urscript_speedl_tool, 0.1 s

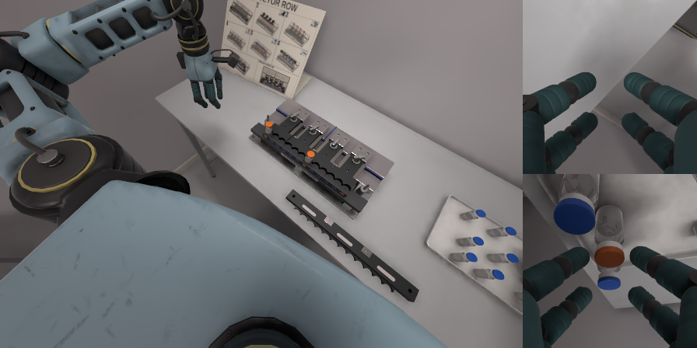R 733 485 -11, 40 88 25, -53 0 85, 29, tips 18 -23 131, 19 23 131, -19 23 131, -19 -23 131. L -142 355 414, 0 100 0, -7 0 -100, 20, tips 19 18 131, 19 -18 131, -19 -18 131, -19 18 131. Base. Camera 551, 0 90 44, 100 0 0

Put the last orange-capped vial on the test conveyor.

speedl(in_tool([0.000, 0.000, 0.000, 0.00, 0.00, 0.00]), a=5) # right
rq_move(203) # right
set_thumb([0.000, 0.049, -0.005]) # right
set_index([0.000, -0.039, 0.000]) # right
set_middle([0.000, -0.045, 0.000]) # right
set_ring([0.000, 0.047, -0.001]) # right
speedl(in_tool([0.000, 0.000, 0.000, 0.00, 0.00, 0.00]), a=5) # left
rq_move(210) # left
set_thumb([0.000, 0.000, 0.000]) # left
set_index([0.000, 0.000, 0.000]) # left
set_middle([0.000, 0.000, 0.000]) # left
set_ring([0.000, 0.000, 0.000]) # left
set_base([0.000, 0.000, 0.00])
